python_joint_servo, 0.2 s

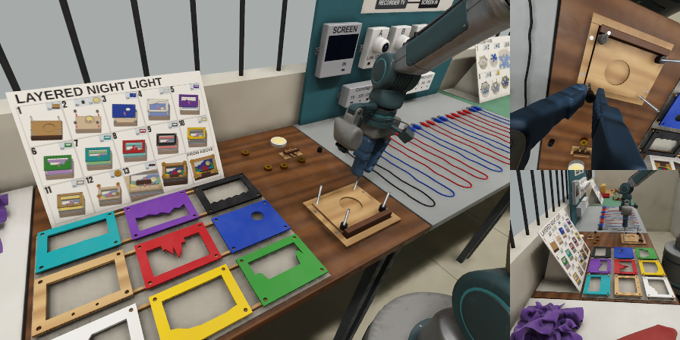R joints 5 11 119 6 52 -24, 452 -15 85, -3 8 -100, -28 96 8, 14. Torso joints 30. Base. Camera -65 399 503, 78 -21 -59, -22 -97 5
arm.servo_j([0.079, 0.195, 2.081, 0.097, 0.902, -0.427])
arm.gripper.move(0.014)
torso.move(0.030)
base.move(0.000, 0.000, 0.000)

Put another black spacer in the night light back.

arm.servo_j([0.078, 0.226, 2.105, 0.101, 0.849, -0.432])
arm.gripper.move(0.000)
